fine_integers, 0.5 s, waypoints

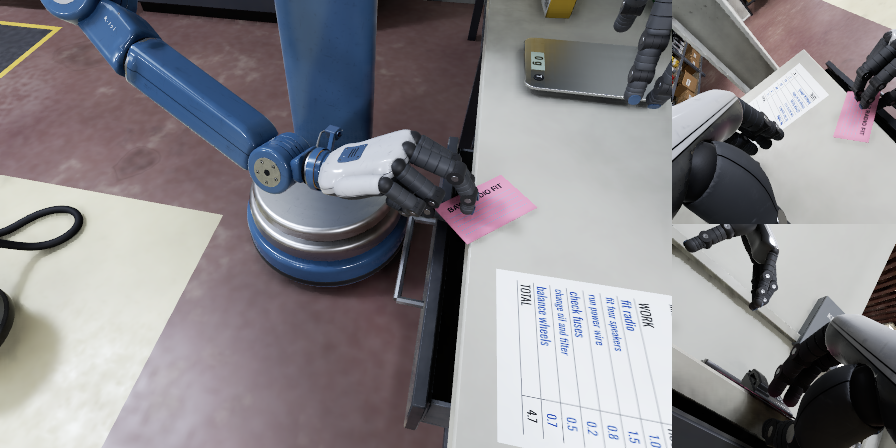R 586 394 154, 15 87 -47, 8 46 88, 25, tips 21 43 177, 34 89 178, 9 89 178, -14 57 94, -30 55 85. L 432 576 323, 0 0 -100, -100 0 0, 136, tips 21 15 175, 30 -148 177, 6 -149 178, -18 -150 173, -40 -147 146. Camera 1013 347 639, -58 -18 -79, -25 97 -4
58560,39430,15354,2225,26104,15690,2455,2130,4325,17693,3382,8887,17796,884,8933,17760,-1364,5679,9357,-3007,5548,8474,43211,57645,32287,22191,-22198,-10,13630,2129,1543,17530,2994,-14845,17698,571,-14898,17792,-1783,-14992,17261,-3992,-14701,14587

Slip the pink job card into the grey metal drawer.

58587,39413,15434,2261,26099,15643,1620,2131,4925,17693,3382,8387,17796,884,8533,17760,-1368,5686,9356,-2973,5550,8456,43199,57629,32286,22205,-22206,-3,13630,2129,1543,17530,2995,-14844,17698,571,-14897,17792,-1783,-14992,17261,-3992,-14701,14587
